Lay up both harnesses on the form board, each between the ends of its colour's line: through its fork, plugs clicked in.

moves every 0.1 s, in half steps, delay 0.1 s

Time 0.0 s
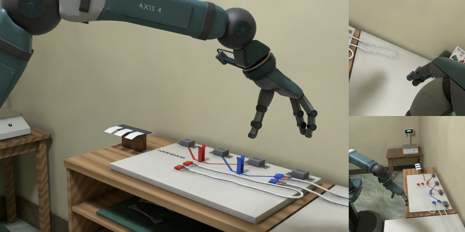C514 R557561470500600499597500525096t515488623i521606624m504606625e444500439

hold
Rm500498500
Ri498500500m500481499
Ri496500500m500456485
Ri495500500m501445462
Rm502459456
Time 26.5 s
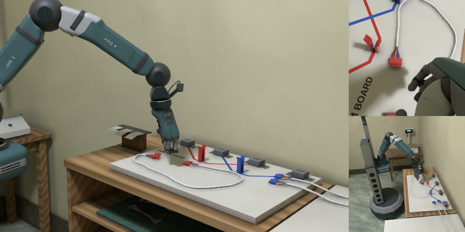C514 R497607591482582554547555431023t516520607i516573608m506543574e413506571

R518498500486432469500
R516498499482432469500
R514500498479434470500
R515502501475434468500
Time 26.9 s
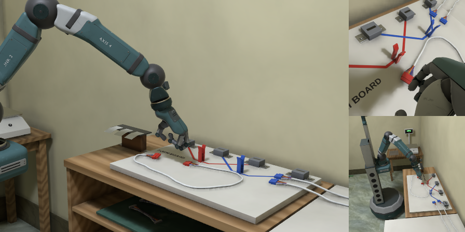C514 R501607590478591534586535462024t516520607i516574608m506543574e410504570

R515504501473434469500
R513504500469436467500
R513506500467440466500
R511508501465442467500
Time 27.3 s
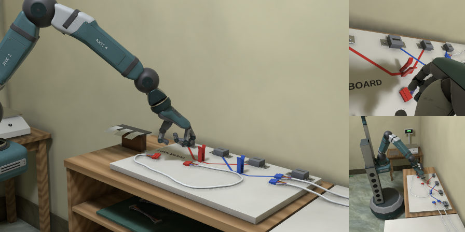C514 R504607589488599510599512498024t516520607i516574608m506543574e409503570

R511510501462442468500
R512510499458444467500
R512510499457446466500
R512512499455448465500
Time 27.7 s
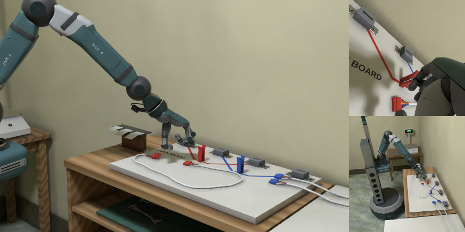C514 R508609588514597483591494541024t516520607i516574608m506543574e408503571

R512514499453452464500
R511514496451456463500
R509514495450460465500
R505510498468476478500
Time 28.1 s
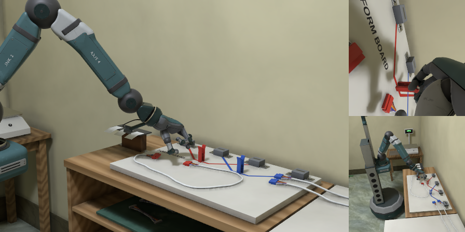C514 R512611587552576461565494576024t516520607i516574608m506543574e410505573

R503504499488492492500
R500500500
hold
R502502501
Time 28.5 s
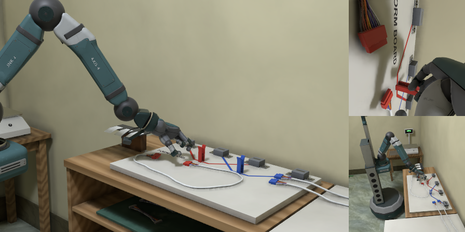C514 R513612586564564457556500583024t516520607i516574608m506543574e412506573

R508514493
R515528487500504500500
R514532489
R511530492
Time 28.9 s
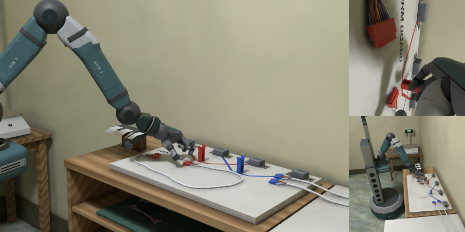C514 R515616585563564456557500582024t516520607i516574608m506543574e415508573

R504524495
R501518498
R500510500
hold
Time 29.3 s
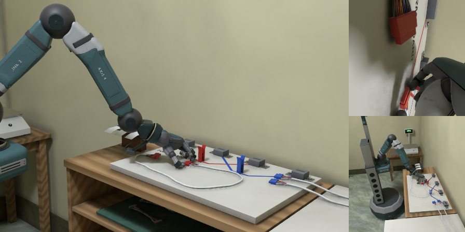C514 R516620584563564456557500582024t516520607i516574608m506543574e419511573

Rt501505500i500495500
Rt501504500
Rt502505500i501495500
Rt501503500i501495500
Ri501495500
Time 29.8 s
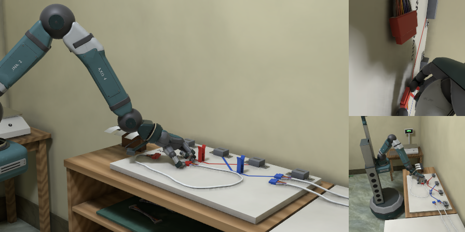C514 R516620584563564456557500582018t516523606i517570608m506543574e419511573

Rt501502500i501495500
Rt501503500i501495500
Rt500500499i500499499
Rt500502499i500497498m500500498
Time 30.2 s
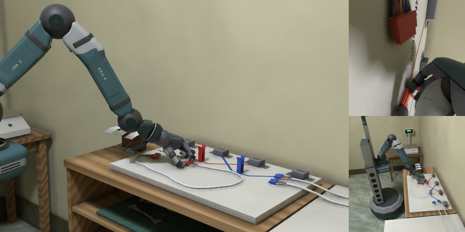C514 R516620584563564456557500582015t517525607i517566608m506543574e419511573

Ri500496498m500500497
Rt501504499i501495498m500500497
Rm500500497
Ri501494498m500500497
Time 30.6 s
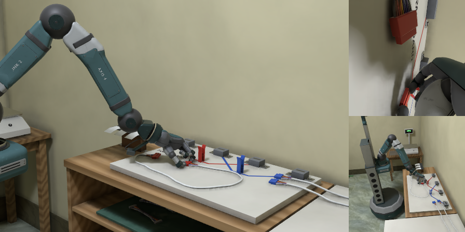C514 R516620584563564456557500582014t517526606i517567608m506543572e419511573

Rm500500497
hold
R498500499501502503500t500504499i501493497m500500497
R495490496506504505500t500508497i502488495m500500497
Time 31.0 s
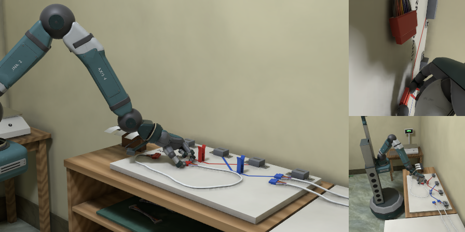C514 R516620584563564456557500582013t517527606i517567608m506543568e419511573

R493478492514510509500t501512496i503485493m500500497
R486470487527524518500t500508497i502488495m500501498
R482470482541536526500t500504499i501492497m500501498
R485474481548544530500m500501498
